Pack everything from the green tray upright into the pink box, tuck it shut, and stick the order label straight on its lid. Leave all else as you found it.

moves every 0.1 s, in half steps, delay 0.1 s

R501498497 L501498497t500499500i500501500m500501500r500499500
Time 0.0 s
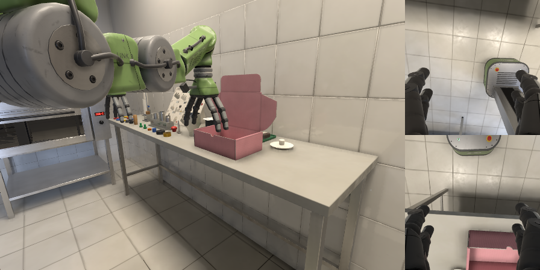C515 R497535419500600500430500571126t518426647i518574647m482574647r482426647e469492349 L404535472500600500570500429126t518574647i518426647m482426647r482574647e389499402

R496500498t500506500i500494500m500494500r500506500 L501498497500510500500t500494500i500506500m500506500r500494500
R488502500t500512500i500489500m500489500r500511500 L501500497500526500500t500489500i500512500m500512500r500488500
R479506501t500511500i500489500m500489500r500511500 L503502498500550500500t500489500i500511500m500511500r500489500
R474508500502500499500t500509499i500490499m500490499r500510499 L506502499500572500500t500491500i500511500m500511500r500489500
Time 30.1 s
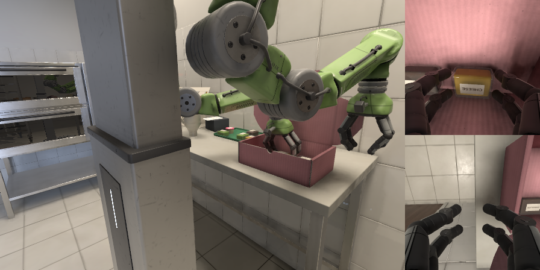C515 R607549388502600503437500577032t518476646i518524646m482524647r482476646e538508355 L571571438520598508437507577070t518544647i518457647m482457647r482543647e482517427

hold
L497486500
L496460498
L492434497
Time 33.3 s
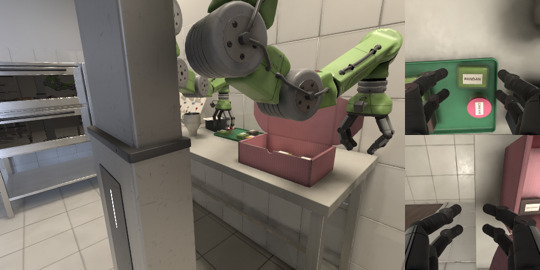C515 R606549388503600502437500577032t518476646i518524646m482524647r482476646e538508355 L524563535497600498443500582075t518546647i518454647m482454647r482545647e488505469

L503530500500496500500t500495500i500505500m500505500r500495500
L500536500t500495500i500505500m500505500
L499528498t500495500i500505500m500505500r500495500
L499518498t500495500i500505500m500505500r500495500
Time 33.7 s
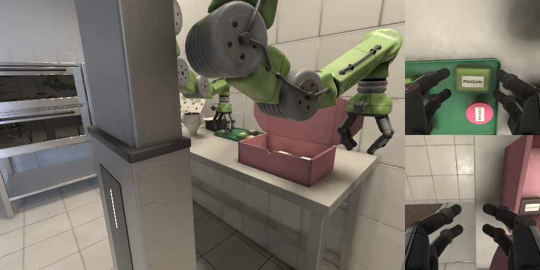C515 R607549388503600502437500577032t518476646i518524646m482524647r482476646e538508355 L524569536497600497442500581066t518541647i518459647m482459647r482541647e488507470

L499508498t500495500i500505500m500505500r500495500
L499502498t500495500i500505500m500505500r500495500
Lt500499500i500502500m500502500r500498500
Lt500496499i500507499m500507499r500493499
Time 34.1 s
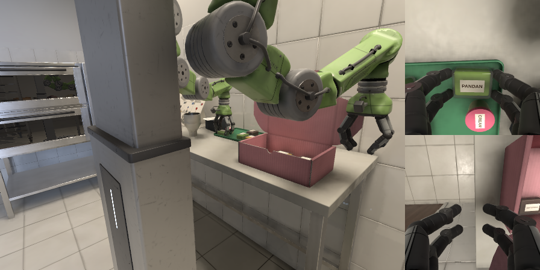C515 R606549388503600502437500577032t518476646i518524646m482524647r482476646e538508355 L524571536497600498442500581058t518537647i518462646m482463646r482537647e488507470

Lt500492499i500513498m500512498r500488498
Lt500490498i500515497m500515497r500486497
Li500514498m500514498
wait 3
L499476496
L501454492
L504440471
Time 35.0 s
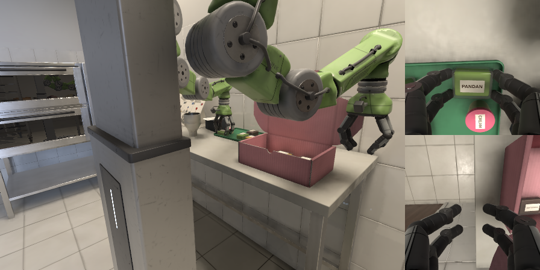C515 R607549388503600502437500577032t518476646i518524646m482524647r482476646e538508355 L524568535497600498442500581057t518536646i518463646m482463646r482536646e488506469

L505444441
L509452408500498500500
L512462387
L515470376
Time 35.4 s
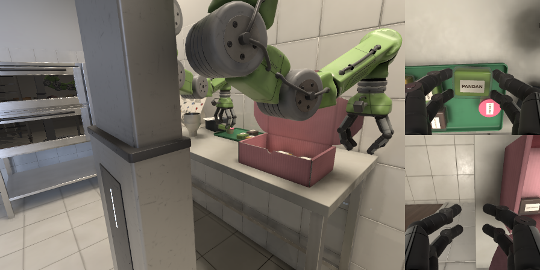C515 R606549388503600502437500577032t518476646i518524646m482524647r482476646e538508355 L526558522497600499441500581057t518536646i518463646m482463646r482536646e485506456

L520472375498498501500
L522476376
L524478377497498500500
L528480379
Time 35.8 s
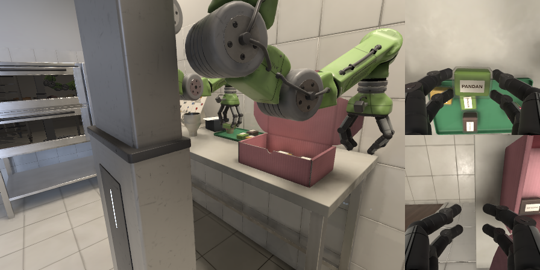C515 R607549388502600502437500577032t518476646i518524646m482524647r482476646e538508355 L530552497497600499440499580057t518536646i518463646m482463646r482536646e479505441

L532480378497498500500
L538482378
L542484380497498500500
L546486382
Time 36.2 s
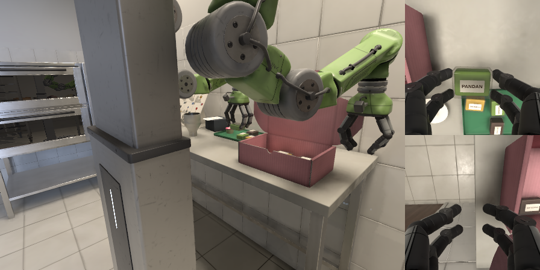C515 R607549388503600502437500577032t518476646i518524646m482524647r482476646e538508355 L537548473497600499439499580057t518536646i518463646m482463646r482536646e475501432

L550488383497498500500
L557490385
L561492387497498500500
L565494389
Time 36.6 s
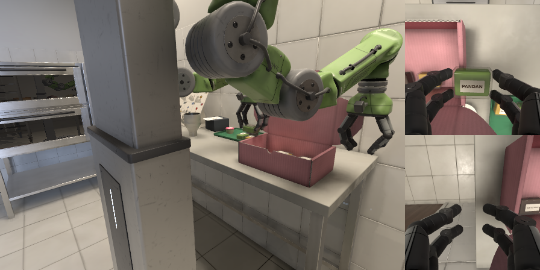C515 R607549388503600502437500577032t518476646i518524646m482524647r482476646e538508355 L548546449497600499438499579057t518536646i518463646m482463646r482536646e478500429

L568496392
L572500394499498498500
L575504397
L574514402497498497500
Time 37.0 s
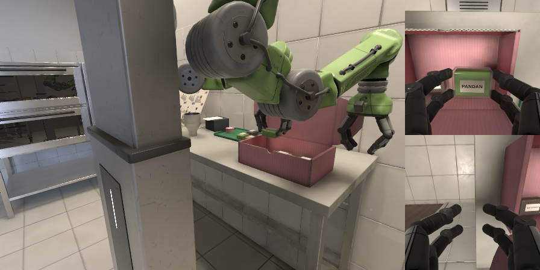C515 R607549388503600502437500577032t518476646i518524646m482524647r482476646e538508355 L562546428496600499438499578057t518536646i518463646m482463646r482536646e490497426

L566528414497498497500
L546548440
L525562468
L508570488
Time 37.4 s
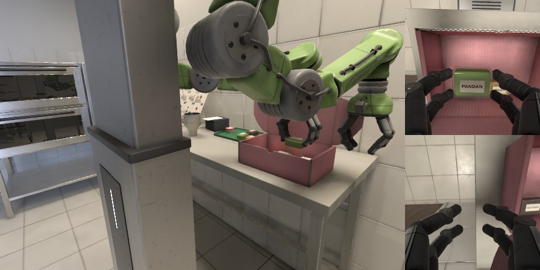C515 R607549387502600503437500577032t518476646i518524646m482524647r482476646e538508355 L574553413496600498437499577057t518536646i518463646m482463646r482536646e500499422

L502568496
L500560500
L504548505
L508536509
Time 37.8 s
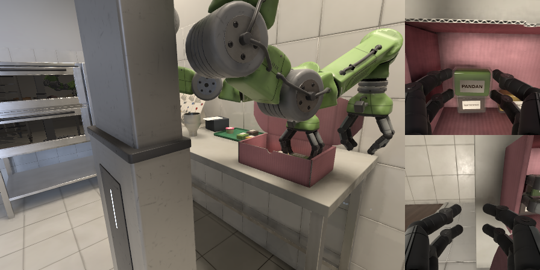C515 R607549388503600503437500577032t518476646i518524646m482524647r482476646e538508355 L575567412497600498437500578057t518536646i518463646m482463646r482536646e500505422

L512526511
L508512509
hold
L497498500
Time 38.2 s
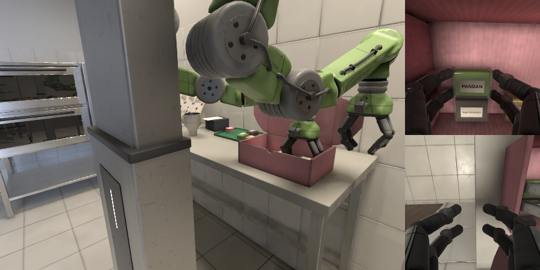C515 R607549387502600503437500577032t518476646i518524646m482524647r482476646e538508355 L577571414497600498437500578057t518536646i518463646m482463646r482536646e502506422

hold
Lt500493499i500511499m500510499r500490499
Lt500498500i500504500m500504500r500497500
Lt500501500i500499500m500499500r500501500
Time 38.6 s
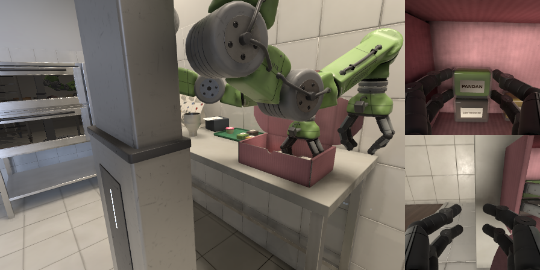C515 R607549387502600503437500577032t518476646i518524646m482524647r482476646e538508355 L577571414498600498437500577057t518536646i518463646m482463646r482536646e502506422

Lt500501500i500499500m500499500r500501500
Lt500502500i500498500m500498500r500501500
Lt500502500i500498500m500498500r500502500
Lt500506500i500495500m500495500r500506500
Lt500507500i500494500m500493500r500507500
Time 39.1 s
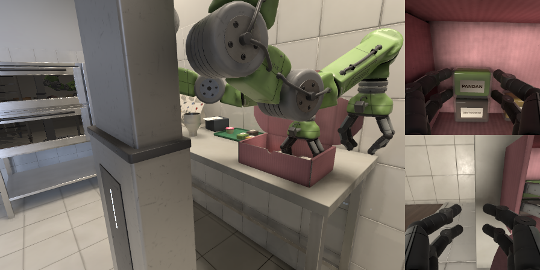C515 R607549387502600503437500577032t518476646i518524646m482524647r482476646e538508355 L577571414498600498437500578065t518541647i518459647m482459646r482540647e502506422

Li500495500r500506500
hold
L497494500
L497474500i500499500
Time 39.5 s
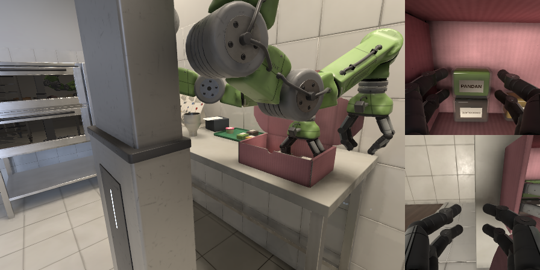C515 R607549387502600503437500577032t518476646i518524646m482524647r482476646e538508355 L577571414498600498437500577075t518546647i518455647m482454647r482546647e502506422

L497450500
L495428504
L488418510
L465424530500510500500
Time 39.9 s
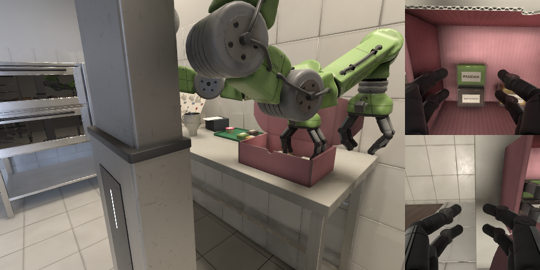C515 R607549387502600503437500577032t518476646i518524646m482524647r482476646e538508355 L576558415498600498437501578075t518546647i518454647m482454646r482546647e501501422

L442440552500520500500
Re500498500 L422458572500526500500e437510522
L413472583500530500500
L414482590500532500500
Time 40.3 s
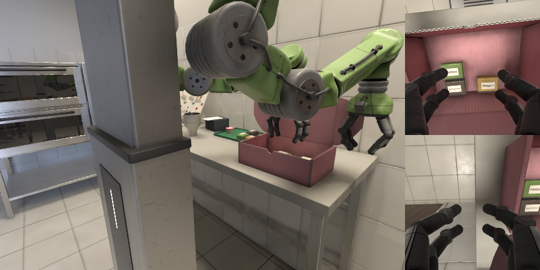C515 R607549388502600503437499577032t518476646i518524646m482524647r482476646e538508355 L563548428499600498451502587075t518546647i518454647m482454646r482546647e488501426

L419486596500534500500
L427492602500536500500
L432496605500538500500
L440500609501540502500
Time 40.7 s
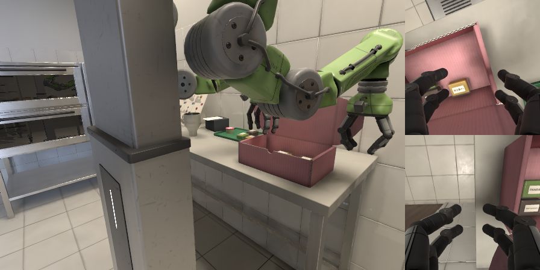C515 R607549388502600503437500577032t518476646i518524646m482524647r482476646e538508355 L548546448500600497474503596075t518546647i518454647m482454646r482546647e476503429

L449504612500542500500
L464506618500544500500
L478510622500546500500
L495514623500548500500e541506551
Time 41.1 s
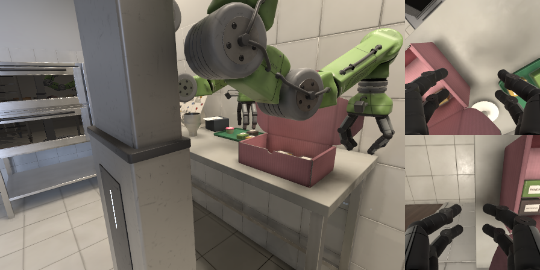C515 R607549388503600503437500577032t518476646i518524646m482524647r482476646e538508355 L541547471500600496504504600075t518546647i518454647m482454646r482546647e478506434

L509516621499550498500
L523518620500550497500
L535520618500550497500
L544522613500550497500
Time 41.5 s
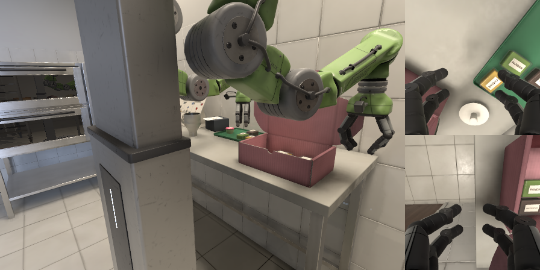C515 R607549388503600503437500577032t518476646i518524646m482524647r482476646e538508355 L545551496499600494538506592075t518546647i518454647m482454646r482546647e490506449

L550522610500548497500
L557526607500548497500
L560526601500546497500
L558528590500542497500
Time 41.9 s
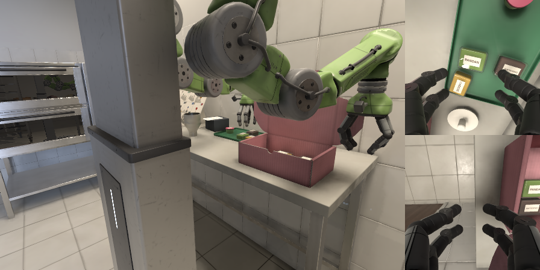C515 R607549388503600503437500577032t518476646i518524646m482524647r482476646e538508354 L556557517497600492567508574075t518546647i518454647m482454646r482546647e505503467

L550528573502534499500
L532528546503522497500
L514526522
L502518506
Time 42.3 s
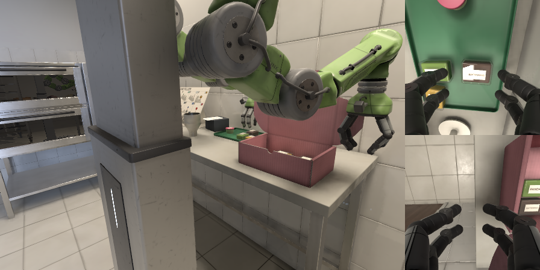C515 R607549388503600502437500577032t518476646i518524646m482524647r482476646e538508354 L564563528496600492578508562075t518546647i518454647m482454646r482546647e513495477

hold
hold
hold
L503514500t500497500i500503500m500503500r500497500
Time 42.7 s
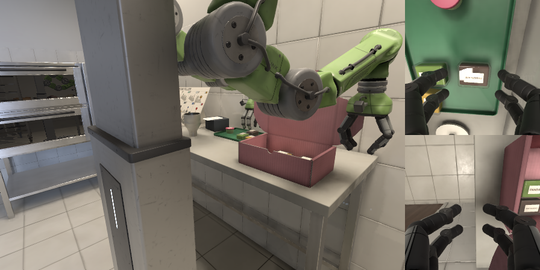C515 R606549388503600503437500577032t518476646i518524646m482524647r482476646e538508354 L564563529497600493578507562075t518546647i518454647m482454646r482546647e513495477

L504530502500502500500t500495500i500505500m500505500r500495500
L503534500t500495500i500505500m500505500
L499526498t500495500i500505500m500505500r500495500
L499516498t500495500i500505500m500505500r500495500
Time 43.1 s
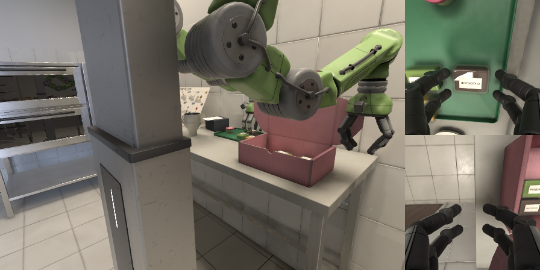C515 R607549388503600502437500577032t518476646i518524646m482524647r482476646e538508354 L565570529496600492579507561065t518540647i518459647m482459646r482541647e514494478

L499508498t500495500i500505500m500505500r500495500
Lt500495500i500505500m500505500r500495500
Lt500501500i500500501m500500501r500495500
Lt500497500i500505500m500505500
Lt500493499i500511499m500511499r500491499
L497496497t500489498i500516497m500516497r500487497
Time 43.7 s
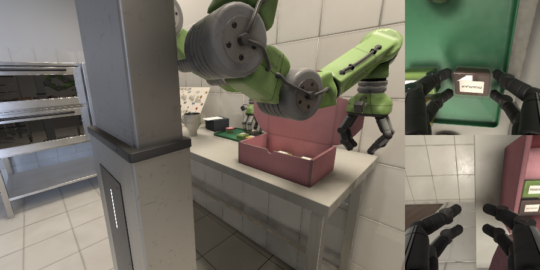C515 R607549388503600503437500577032t518476646i518524646m482524647r482476646e538508354 L565571529497600493579507561058t518537647i518462647m482462647r482537647e514494479

L497476497r500486497
L494454492500498500500
L482440473500488500500
L464442449500478500500i500514498m500513498
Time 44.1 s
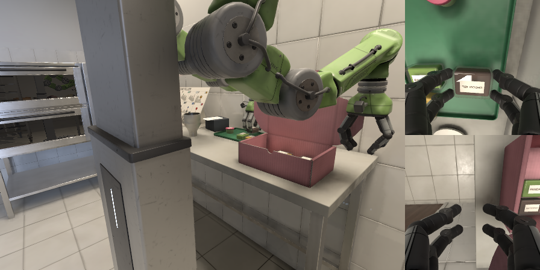C515 R607549388502600502437500577032t518476646i518524646m482524647r482476646e538508354 L564564527497600493577507564057t518536647i518463647m482463647r482536646e512497476

L448452424500466500500
L439462407500458500500
L437468396498452501500
L440470390497448503500
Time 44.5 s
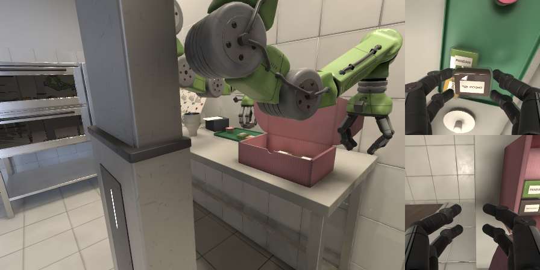C515 R606549388502600502437500577032t518476646i518524646m482524647r482476646e538508354 L552555510500600494557505582057t518536646i518463647m482463647r482536646e499507460

L445474386497446503500
L448476384496444501500
L460478379496444501500
L473480376496442501500
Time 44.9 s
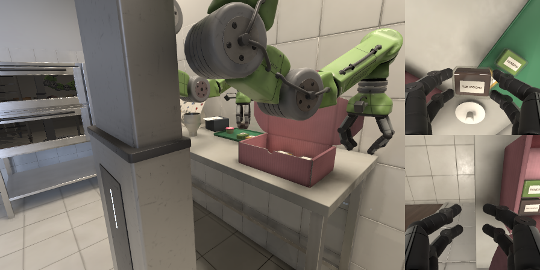C515 R607549388502600502437500577032t518476646i518524646m482524647r482476646e538508355 L542550487503600494521506598057t518536646i518463647m482463647r482536646e484507442

L490482374498442501500
L506484374498442501500
L522488376497442500500
L535494378496442501500
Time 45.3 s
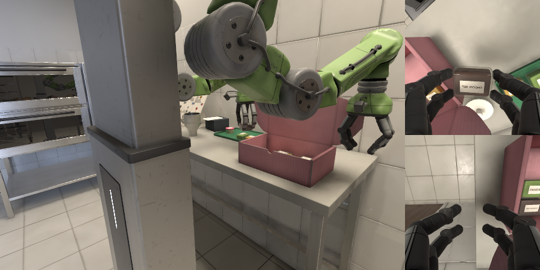C515 R607549388502600502437500577032t518476646i518524646m482524647r482476646e538508355 L543547461505600496480505598057t518536646i518463647m482463647r482536646e473503430

L548498380497446500500
L556502384497452500500
L561510393496454498500
L560522404496456498500
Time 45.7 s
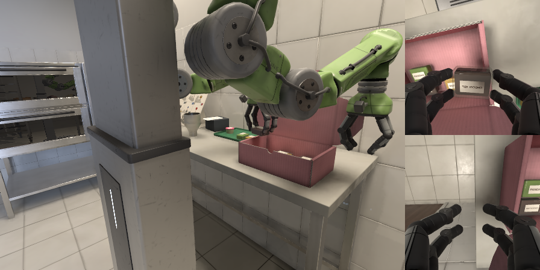C515 R607549388503600502437500577032t518476646i518524646m482524647r482476646e538508355 L554547438506600497448506585057t518536646i518463647m482463647r482536646e476501428

L547542431499470498500
L526562459
L510572484
L502570496
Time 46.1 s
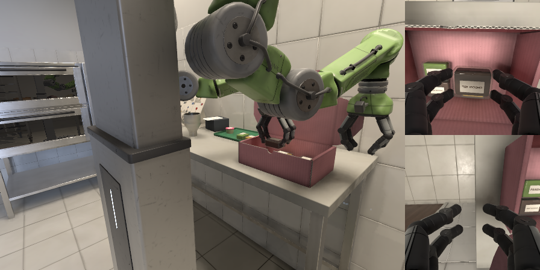C515 R607549387502600503437500577032t518476646i518524646m482524647r482476646e538508355 L561558429506600498437506577057t518536646i518463647m482463647r482536646e480505426

L501562502
L503552503
L506538508
L512526511
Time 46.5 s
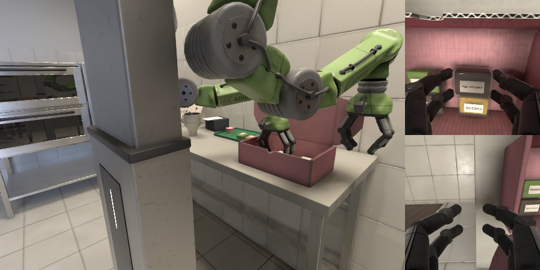C515 R607549388503600503437500577032t518476646i518524646m482524647r482476646e538508355 L562570430506600497437506577057t518536646i518463647m482463647r482536646e481509427

L509512508
hold
L497500500
hold
hold
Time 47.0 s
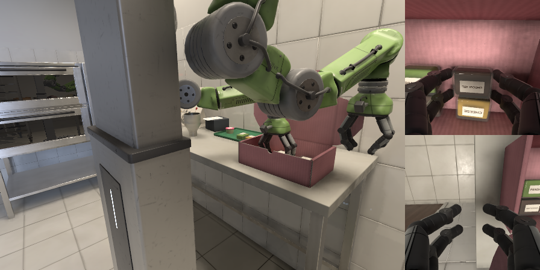C515 R607549388502600503437500577032t518476646i518524646m482524647r482476646e538508355 L563571431507600497437507577058t518537646i518463647m482462647r482537646e482510427

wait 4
Lt500495499i500508499m500508499r500493499
Lt500499500i500501500m500501500r500499500
L498500501t500501500i500499500m500499500r500501500
Lt500501500i500499500m500499500r500501500
Lt500502500i500498500m500498500r500502500
L497500500t500503500i500498500m500498500r500503500
L497500500t500508500i500492500m500492500r500508500
Li500493500m500494500
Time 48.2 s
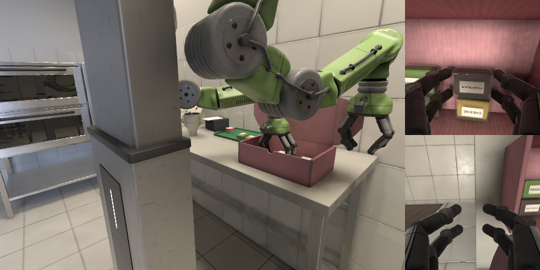C515 R607549388502600503437500577032t518476646i518524646m482524647r482476646e538508355 L563572431507600497437506577067t518542647i518458647m482458647r482541647e482510427

hold
Lt500501500i500499500
L497488500
L497464500
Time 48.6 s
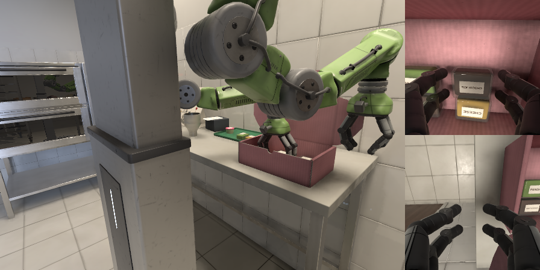C515 R607549388502600503437500577032t518476646i518524646m482524647r482476646e538508355 L563571431507600497437506577076t518546647i518454647m482455647r482546646e482510427

L498438501
L495416504e504478502
L482412518500506500500e498490504
Re501500502 L463424542498518501500e488502508
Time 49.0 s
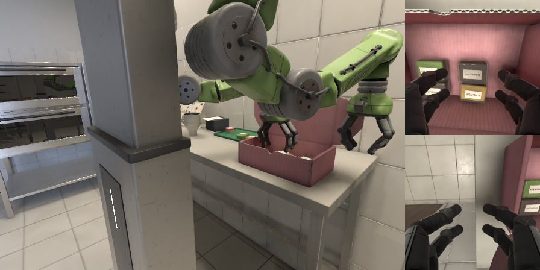C515 R607549388502600503437500577032t518476646i518524646m482524647r482476646e538508355 L562556432507600497438507578076t518546647i518454647m482455647r482546646e481506427

L445444568498532501500
L434462586500540503500
L431476598500546503500
L435488606500550503500
